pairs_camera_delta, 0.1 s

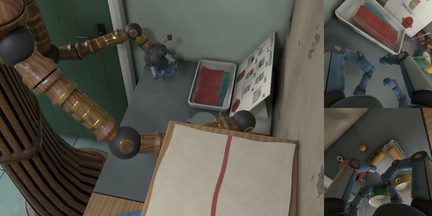R 290 232 1460, 3 65 76, -100 -3 6, 27, tips 0 -19 172, 34 0 132, 0 27 179, -34 0 132. L 51 -176 1811, 66 66 35, 60 -19 -77, 27, tips 0 19 171, 34 0 132, 0 -27 179, -34 0 132. Base. Camera 2155, -6 -66 -75

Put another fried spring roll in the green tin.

R: position x=+8 y=+16 z=+6 rotation rx=-0.4 ry=-0.5 rz=+0.4 thumb thumb_x=+0 thumb_y=+0 thumb_z=-1 index index_x=+0 index_y=+0 index_z=+0 middle middle_x=+0 middle_y=+0 middle_z=+0 ring ring_x=+0 ring_y=+0 ring_z=+0 | L: position x=+0 y=+0 z=+0 rotation rx=+0.0 ry=+0.0 rz=+0.0 grip=+1 thumb thumb_x=+0 thumb_y=+0 thumb_z=+1 index index_x=+0 index_y=+0 index_z=+0 middle middle_x=+0 middle_y=+0 middle_z=+1 ring ring_x=+0 ring_y=+0 ring_z=+1 | base forward=+0 left=+0 turn_left=+0.0
